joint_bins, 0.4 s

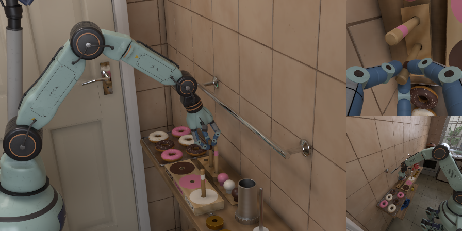R joints -3 24 94 0 33 -147, 577 33 119, 32 2 -95, -82 51 -26, 9, tips 0 -12 146, 11 6 146, -12 6 146. Torso joints 189. Base. Camera 233 -1442 903, 14 90 -40, 98 -18 -7

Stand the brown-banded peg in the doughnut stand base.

127 118 129 127 137 129 0 128 128 128 128 128 128 128 128 128 128 128 128 128
